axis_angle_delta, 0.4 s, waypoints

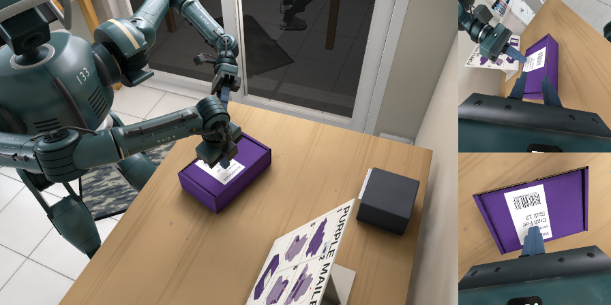R 417 213 95, -12 15 -98, -3 99 16, 0. L 294 321 122, 58 -73 -37, -54 0 -84, 32. Base. Camera 931 -178 852, -52 42 -74, 69 71 -9

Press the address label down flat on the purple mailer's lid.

right position: -2.3 -0.1 -2.0; rotation: -0.35 0.84 0.41 0.1; gripper: 0.0
left position: -0.9 9.8 1.8; rotation: -0.87 -0.49 -0.08 0.8; gripper: 8.0
base: 0.0 0.0 0.0
